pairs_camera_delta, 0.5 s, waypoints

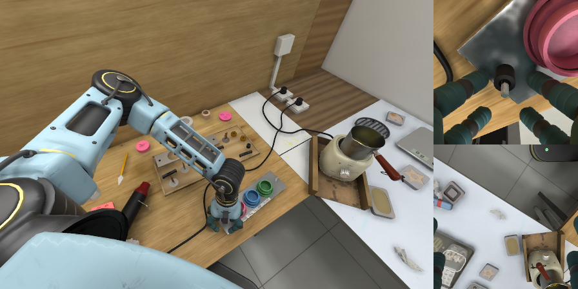R 465 143 88, 0 62 78, -90 -34 27, 112, tips 19 -66 131, 19 66 131, -19 66 131, -19 -66 131. L 23 248 563, -2 78 62, 100 7 -5, 31, tips 19 25 131, 19 -22 131, -19 -21 131, -19 21 131. Base. Head 26 51. Camera 628, 0 -62 -78

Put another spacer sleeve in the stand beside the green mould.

R: position x=+0 y=+0 z=+0 rotation rx=+0.0 ry=+0.1 rz=+0.0 | L: position x=+4 y=-48 z=-29 rotation rx=-0.7 ry=-6.2 rz=-7.8 grip=-3 thumb thumb_x=+0 thumb_y=-3 thumb_z=+0 index index_x=+0 index_y=-1 index_z=+0 middle middle_x=+0 middle_y=+0 middle_z=+0 | base forward=+0 left=+0 turn_left=+0.0
